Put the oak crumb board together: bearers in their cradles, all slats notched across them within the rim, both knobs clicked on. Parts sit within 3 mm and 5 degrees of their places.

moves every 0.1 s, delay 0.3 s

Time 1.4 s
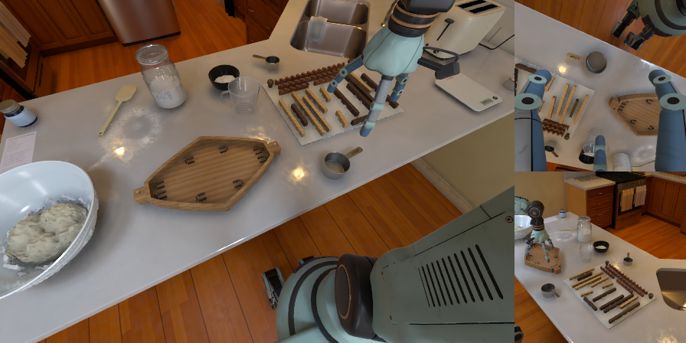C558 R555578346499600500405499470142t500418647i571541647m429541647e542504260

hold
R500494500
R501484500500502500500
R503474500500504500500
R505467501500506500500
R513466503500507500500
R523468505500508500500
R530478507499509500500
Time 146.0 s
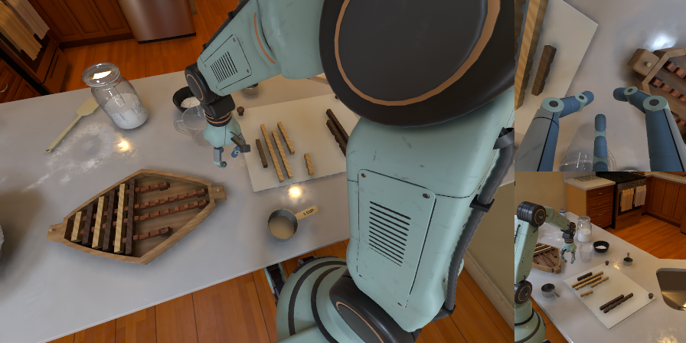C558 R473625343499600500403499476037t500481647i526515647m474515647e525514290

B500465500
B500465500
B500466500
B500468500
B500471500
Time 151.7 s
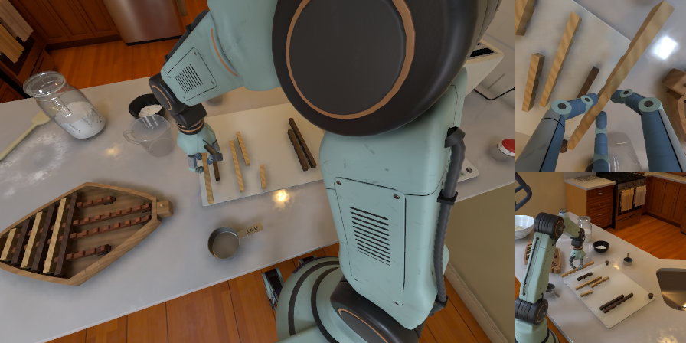C558 R452625332496600501403496476024t500488648i520513647m480513647e515517288

R448501461499500504500
R445501465499500505500
R443501469498500505500
R441501474498500505500
R438501478499500505500
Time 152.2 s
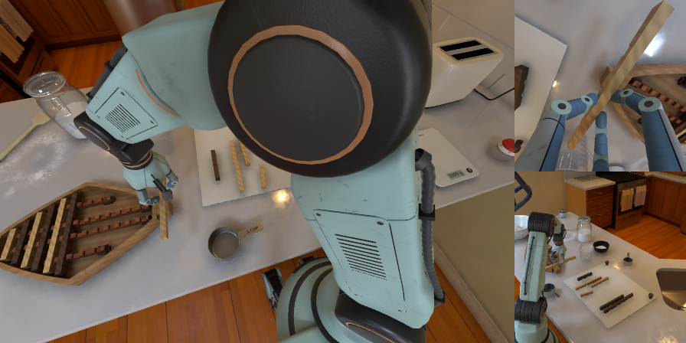C558 R425625309490599499404490475024t500488648i520513647m480513647e503520282

R436501482499500505500
R437503485499499504500
R439505487499500504500
R447508488
R457511490500500503500
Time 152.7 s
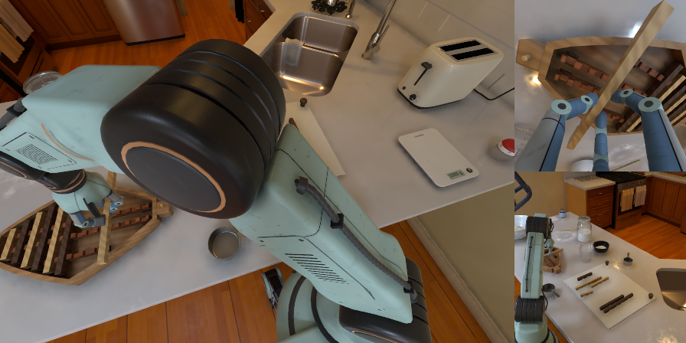C558 R392625297483599497405483475024t500488648i520513647m480513647e483534280

R474515495
R490518499
R498512501
hold
hold
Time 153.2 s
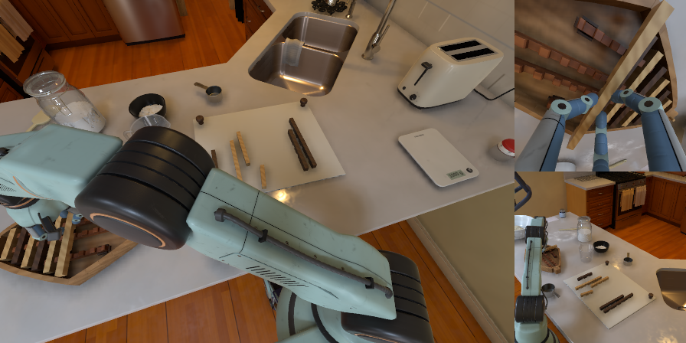C558 R374631292480598496405480475024t500488648i520513647m480513647e470550278

hold
R500501499
R501503498499500499500
R501505498
R501506499500500499500
R500506500
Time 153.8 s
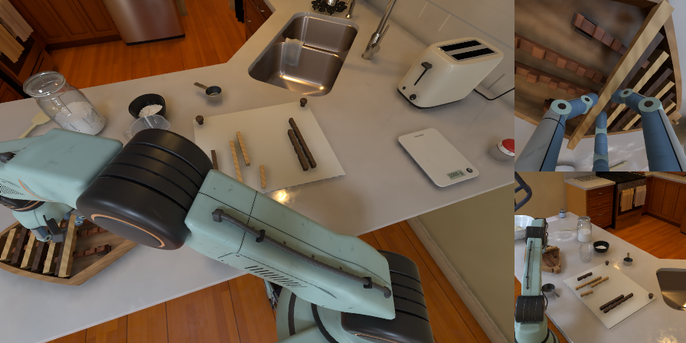C558 R374633292480598496405480475024t500488648i520513647m480513647e469551278

R500505500
R500504500
R500504500
R499504500
R500500500
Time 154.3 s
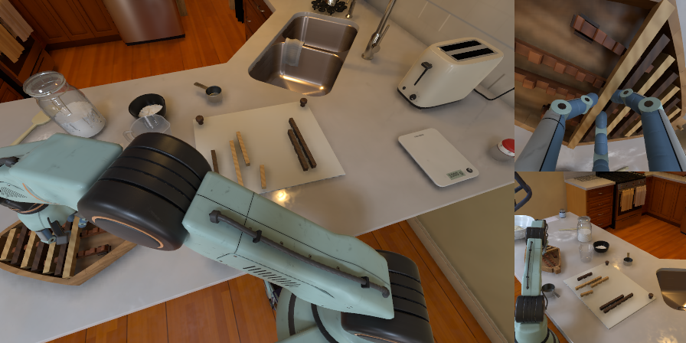C558 R374636292481598496405481475024t500488648i520513647m480513647e469552278

R499499500
hold
hold
hold
hold
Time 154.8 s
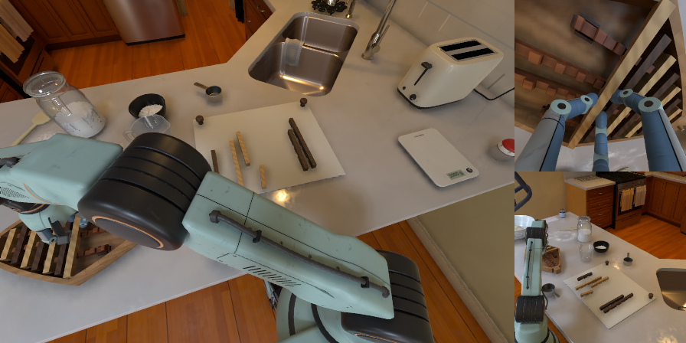C558 R374636292481598496405481475023t500488648i520512647m480513647e468552278

R500498499
R500496499
R500494500
R500494500
hold
hold
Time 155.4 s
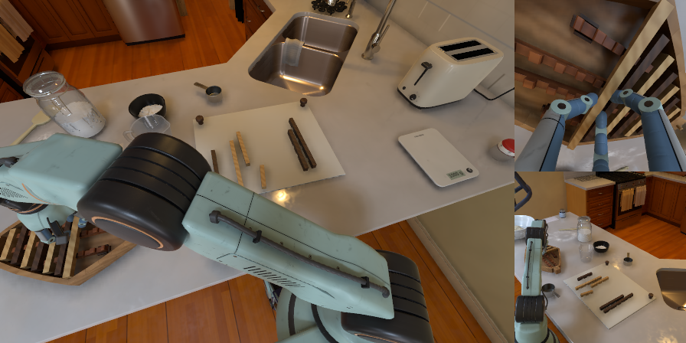C558 R374635292481598496405481475023t500488648i520512647m480513647e469552278

hold
R500501500500500499500
R500502500501501496500
R499503500502501496500
R499505499
R499505500
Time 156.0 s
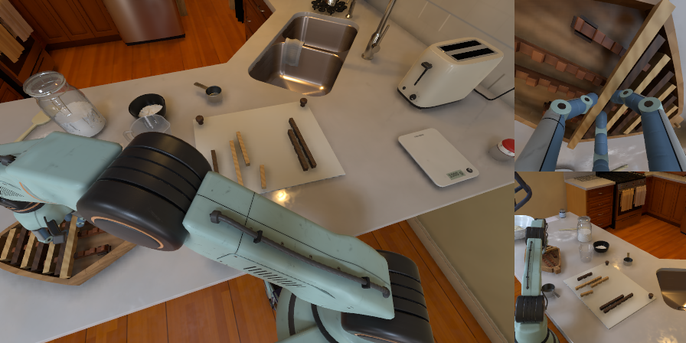C558 R374634292484599497404483476023t500488648i520513647m480513647e468553278

R500505500
R500504500
R500500500
hold
hold
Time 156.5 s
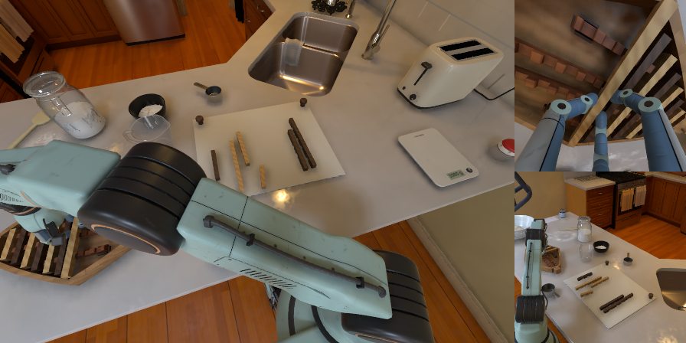C558 R374636292485599498404485476023t500488648i519512646m480513647e466555277

hold
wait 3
R500498499
R500496499
R499494500
R499494500
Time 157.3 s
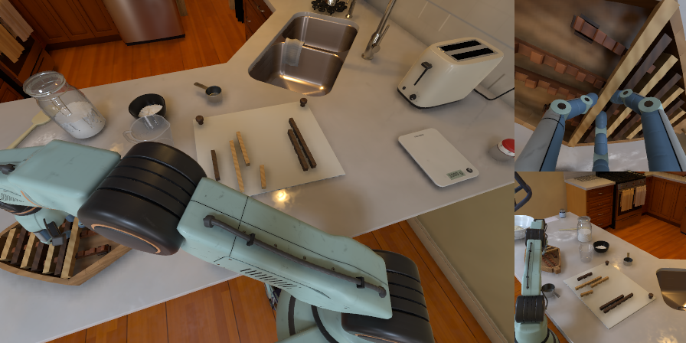C558 R374636292485599498404485476023t500488648i519512646m480513647e467555277

R500497500
hold
hold
hold
R500501500
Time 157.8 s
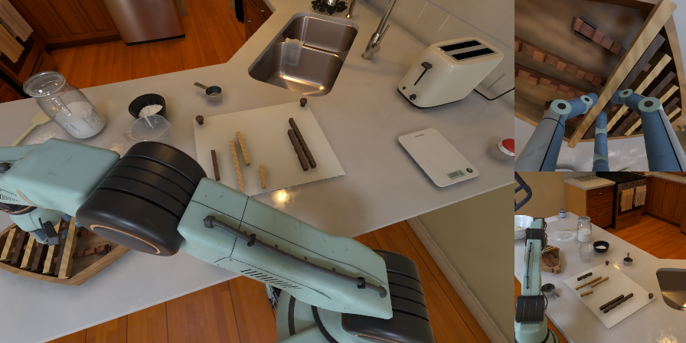C558 R374634291485599498404485476023t500488648i519512647m480513647e467554277

R501503499502500499500
R502504499
R501505499501500499500
R500505499
R499505499
R500504499
R500500500
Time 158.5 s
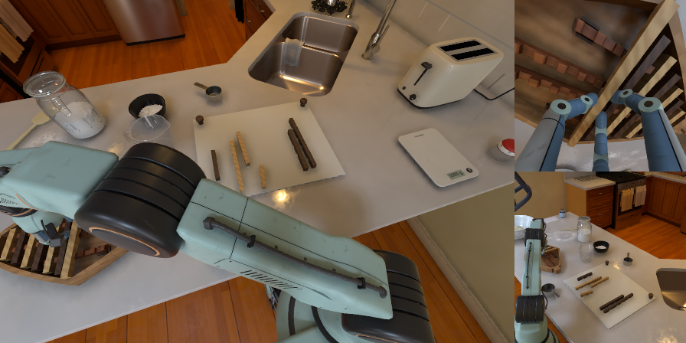C558 R374636291487599500404487476023t500488648i519513646m480513647e466555276

hold
hold
hold
R500500499
hold
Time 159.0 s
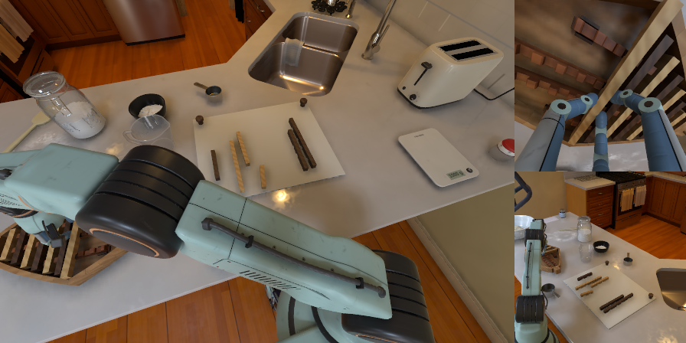C558 R374636291487599500404487476023t500488648i519513646m480513647e466555277

hold
R500498499
R500496499
R500495499
R500494500
hold
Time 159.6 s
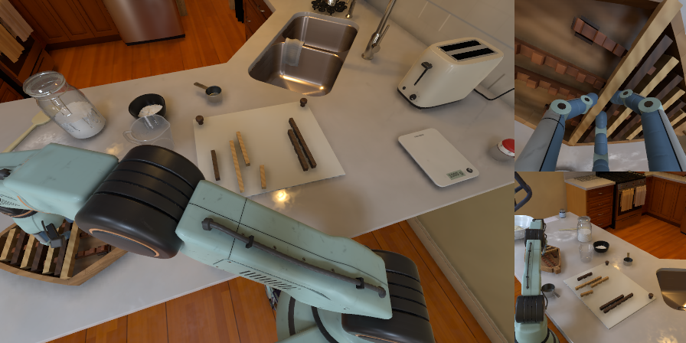C558 R374635291487599500404487476023t500488648i519513646m480513647e466555276

R500498500
hold
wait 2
R500501501500499500500
R500503503
R500504503501499501500
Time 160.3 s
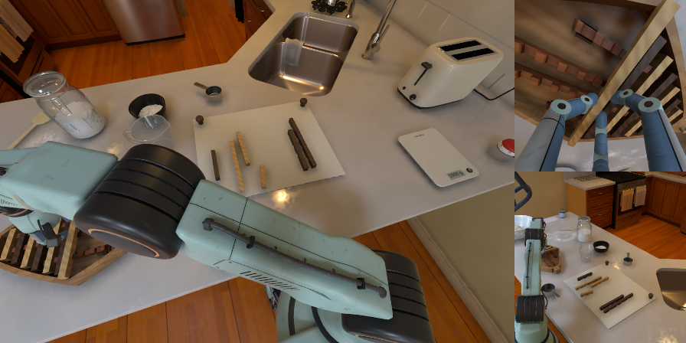C558 R374634291487599500404487475023t500488648i519513646m480513647e467554276

R500505502
R500505501
R499505500
R499504500
R500503500
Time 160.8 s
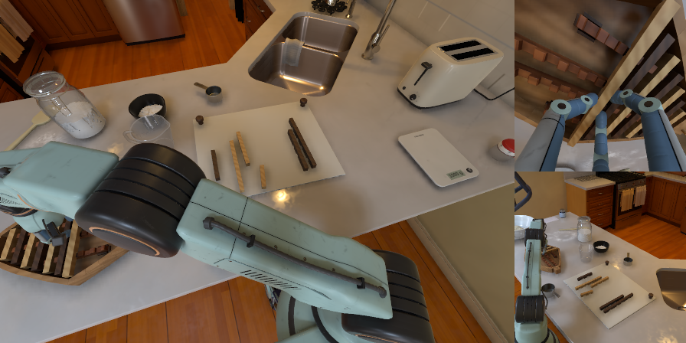C558 R374636292486599500404486474023t500488648i519513646m480513647e466555277

hold
R500501500
hold
hold
Rt500496499i504502500m496502500
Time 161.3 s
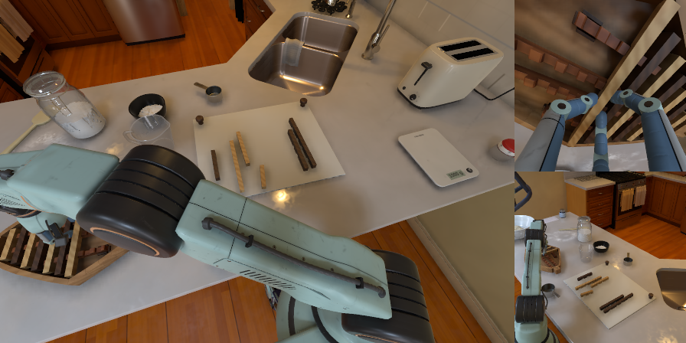C558 R374637292486599501404486474023t500488648i519513647m480513646e466555277

Ri503502499m497502499
Rt500496499
Rt500496499i504502499m496502499
Rt500494500i504502500m497502500
Rt500495501i503501501m498501501
Rt500497501i501500501
Ri500500501
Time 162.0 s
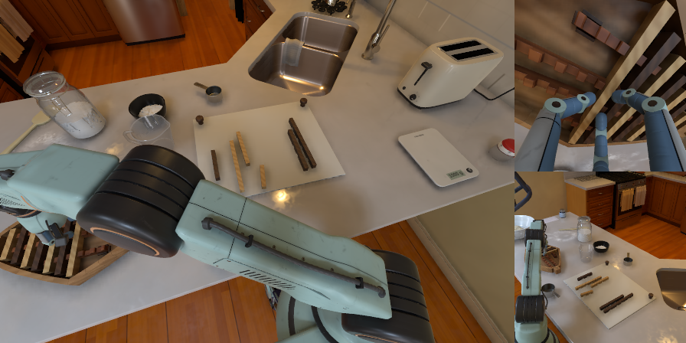C558 R374637292486599500404486474032t500482646i523515645m477515645e466555277

Ri499500501
Ri498499501
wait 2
R500489500
R503478501i499500499
R515474507500502500500t500501500i501500499
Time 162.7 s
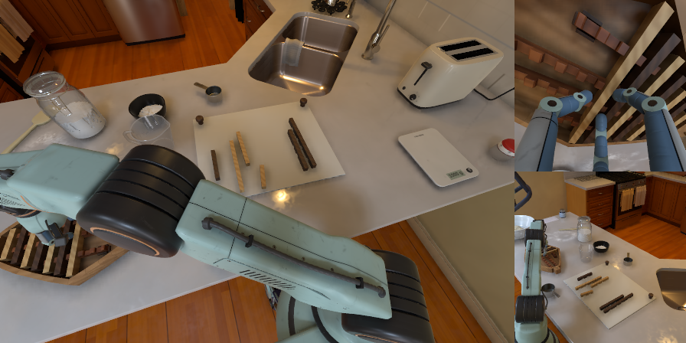C558 R374637292486599500404486474037t500478647i524515647m475516646e466555277

R530477514500505500500t500502499i502500499m499499500
R544483521500512499500i503500500
R553490525500520499500
R554495526499527499500t500501500m499500500
R553498524499531498500
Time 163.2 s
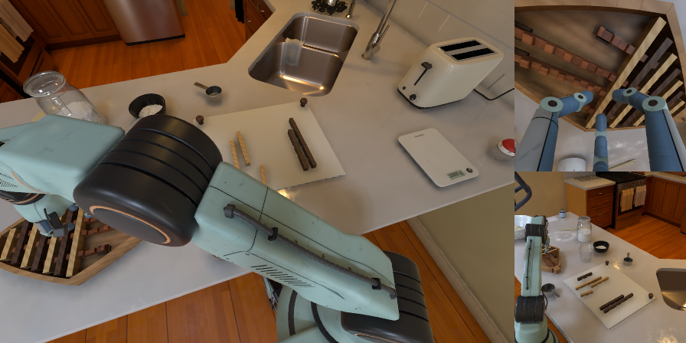C558 R385626298486599502402486483036t500480647i524515646m475515646e476541279

R551499523499532497500
R550500524499532498500
R551500525499532498500
R551500524499532498500
R550500524499533498500i501500500
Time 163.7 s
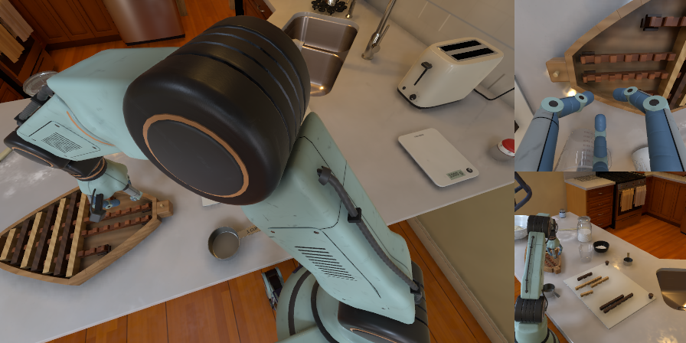C558 R414625312490599507408489538036t500481647i525515646m474515647e495525283

R550500524499533498500
R550499524499532499500
R550499524499532499500
R551500525498532499500
R550500525498532499500
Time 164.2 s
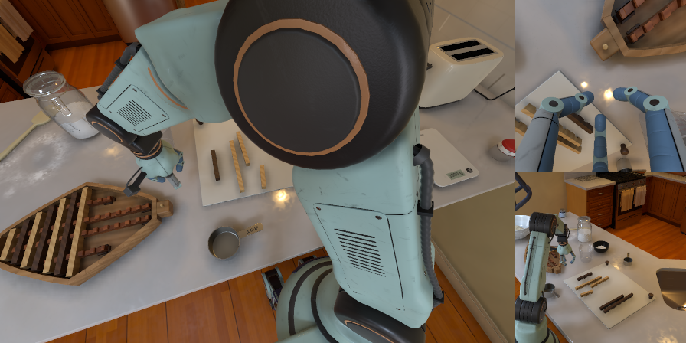C558 R442625325497600508447492584037t500481647i526515646m474515647e510517285

R550500524499532500500
R550500524499532500500
R551500524499532499500
R551500524499532499500
R551499524499533500500
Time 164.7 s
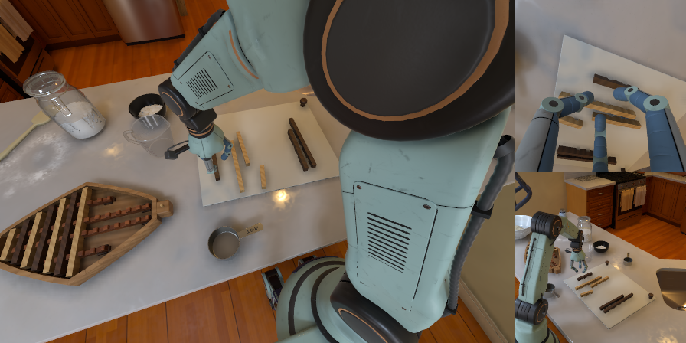C558 R469625339501600505505495600037t500481647i526515646m474515647e522513287

R550500524499533500500
R550500524500531500500
R550500524500531501500
R551500524500532501500
R551501525500531500500
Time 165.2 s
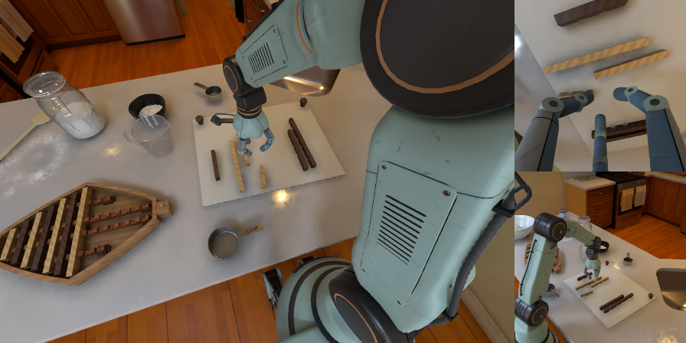C558 R497625353502600501562498579037t500481647i526515646m474515647e531512289

R552503526500528500500
R552506525500523500500
R546509522500515500500
R537513518501508499500
R522517511501504499500
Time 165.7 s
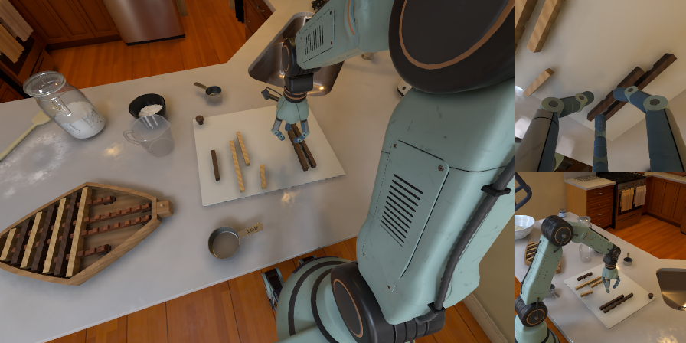C558 R525626367500600499594501535037t500481647i526515646m474515647e538514296

R509518505
R501511501
R500503500
hold
hold
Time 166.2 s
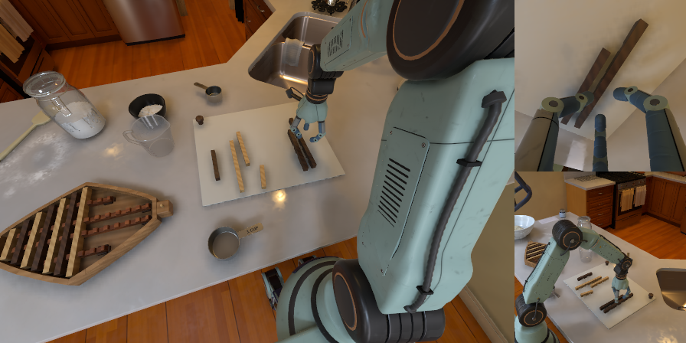C558 R536634372500600500596500527037t500481647i526515646m474515647e541518303

R502500492
R505500483
R508500477
R509501475
R507500479500499501500
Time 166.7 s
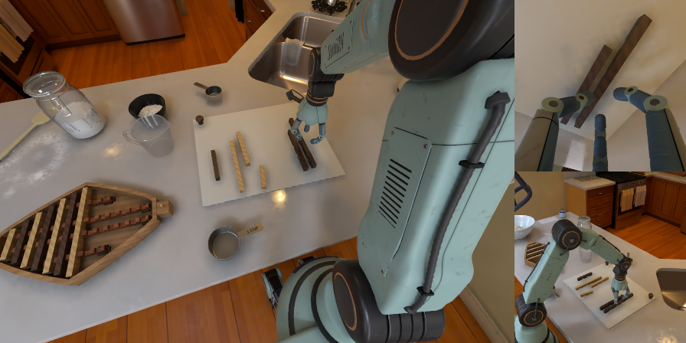C558 R537634368500600500596500527037t500481647i526515646m474515647e541516300

R505500485
R503500492499500500500
hold
R500500500
hold
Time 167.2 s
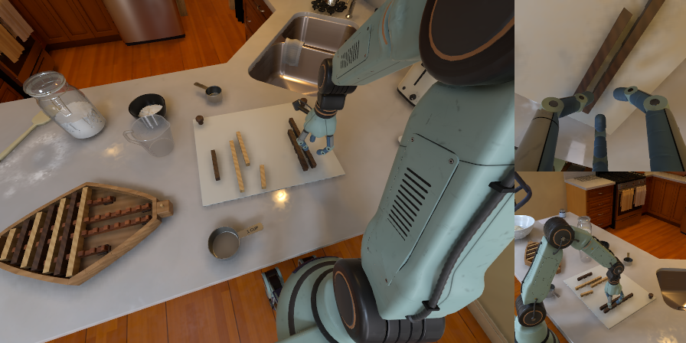C558 R541634359499600500596501528037t500481647i526515646m474515647e542513294

R500501500
R501505498
R502509496
R501512497
R500514498
R500513499
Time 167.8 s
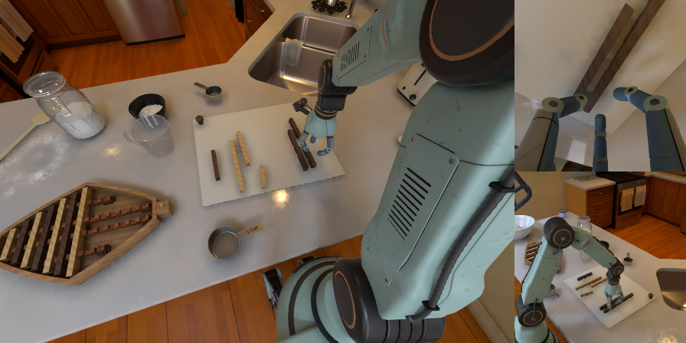C558 R541635358500600500596501528037t500481647i526515646m474515647e542513294

R500510500
R500505502
R499502503
R499501504
R499501504
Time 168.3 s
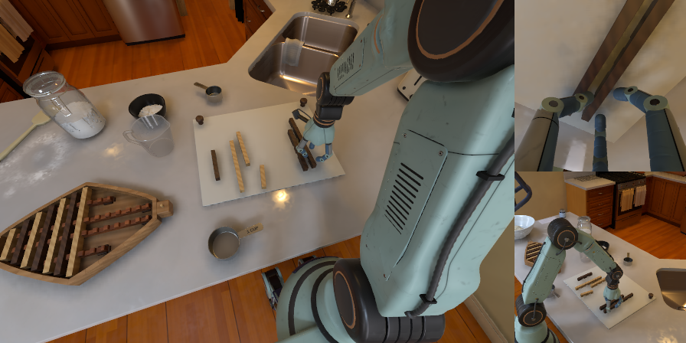C558 R541641358500600500596501528037t500481647i526515646m474515647e542515298

R499501503
R499501504
R498500506
R498500507
R498500508
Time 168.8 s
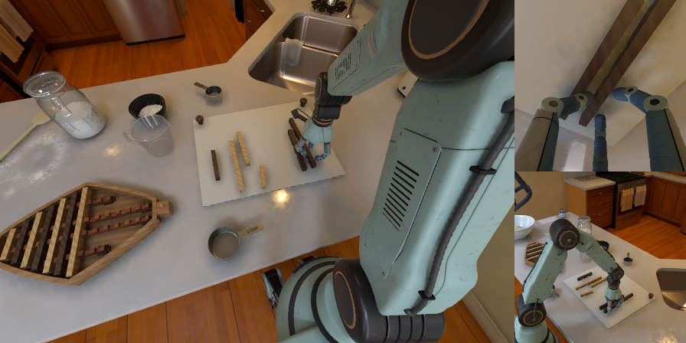C558 R541642360500600500596500528037t500481647i526515646m474515647e542516300

R498500508
R498500508
R498500508
R498500507
R498500508
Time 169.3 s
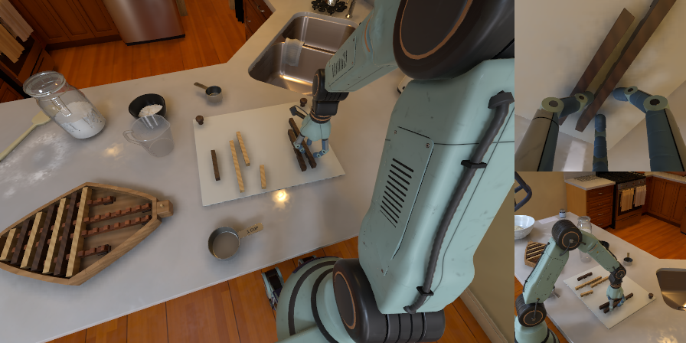C558 R539642364500600500596501528037t500481647i526515646m474515647e542518302

R497500508
R497500508
R498500508
R498500508
R498500508
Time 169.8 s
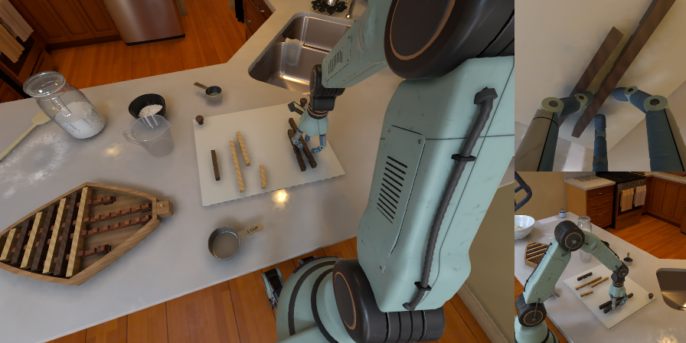C558 R538642368500600500596501528037t500481647i526515646m474515647e541519305

R498500508
R498500508
R498500507
R499500504
hold
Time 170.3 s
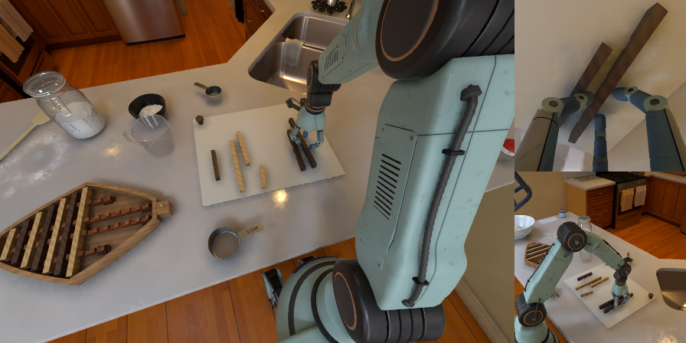C558 R537642372500600500596501528037t500481647i526515646m474515647e541521308

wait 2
Rt500504501i496498501m503498501
hold
Ri496498500m504498500
Rt500506499i496498499m505497499
Rt500506499
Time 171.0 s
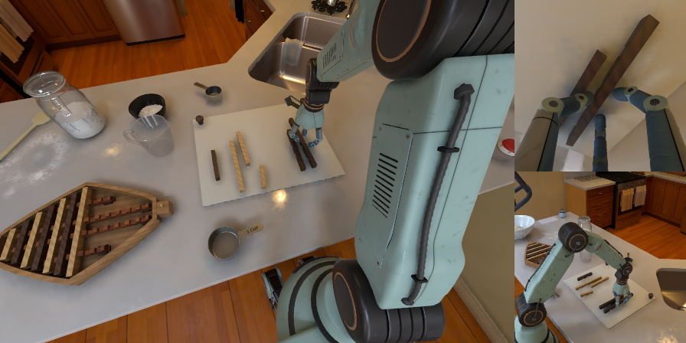C558 R536642374500600500596501528034t500483647i525514647m475515647e541522308

Ri497498499
Rt500506499i496496499m504496499
Rt500507498m504495499
Rt500508497i497495499m503494499
Rt500510496i497494499m503493499
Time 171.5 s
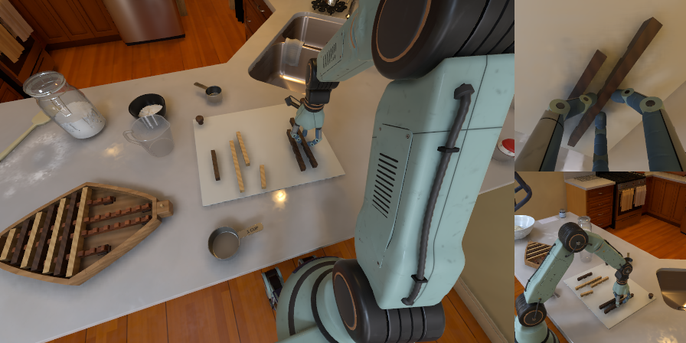C558 R536642374500600500596501528026t500487648i522514647m479513647e541522308

Rt500512494i497493498m503492498
Ri497492498m504491497
R500499500
R500489500
R498477499
R490468495501499499500
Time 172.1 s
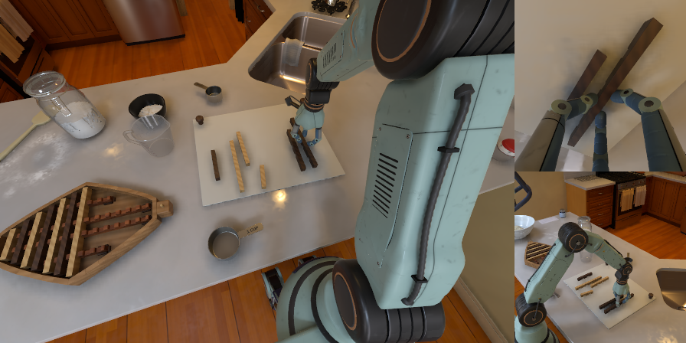C558 R536641374500600500596501528024t500488648i521513647m480513647e541522308

R479467489500496499500
R462474481500488499500
R450484475500480499500
R446492474500474499500
R447497474500470499500
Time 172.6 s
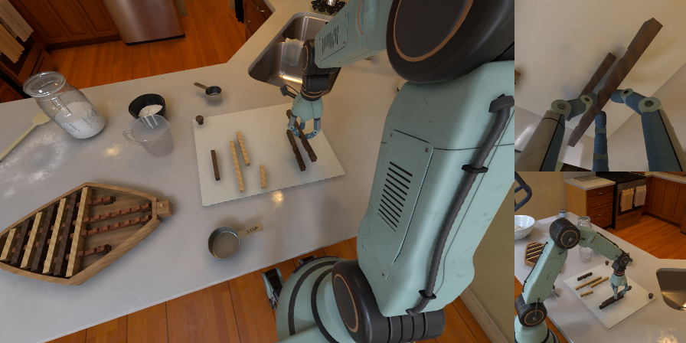C558 R527627369501600501593499536024t500488648i521513647m480513647e538515297

R450500475501468499500
R450500476501467499500
R451500475501467499500
R451500475501468499500
R451501476501468500500
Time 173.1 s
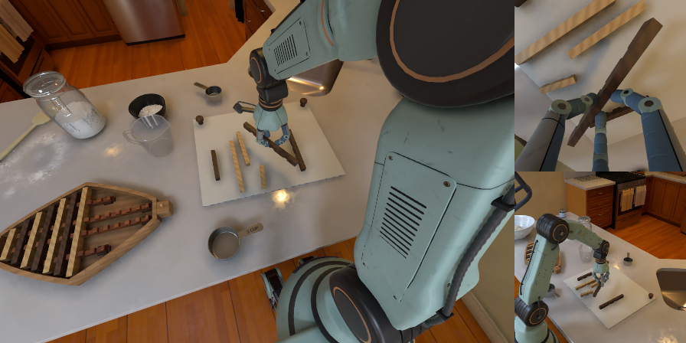C558 R499625355503600504560495580024t500488648i521513647m480513647e531512289

R451501476501468500500
R451500476501468500500
R451500476501467501500
R451501475501467501500
R451501475501468501500
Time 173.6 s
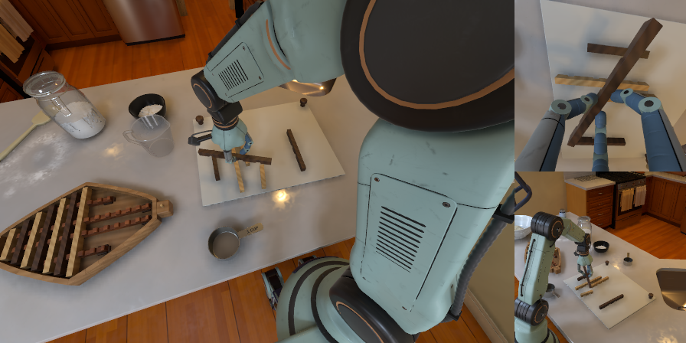C558 R470625340501600509497491600024t500488648i521513647m480513647e523513286

R452501476501468501500
R452500477501468502500
R452500476501468502500
R452500476501468502500
R452501477501468502500
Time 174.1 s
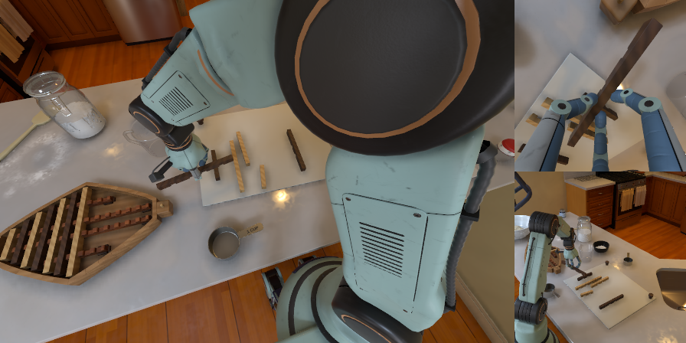C558 R446625327495599510445489583024t500488648i521513647m480512647e513516284

R452501477501468502500
R451501476500468502500
R451500476500468502500
R451501476500468503500
R451501476500468503500
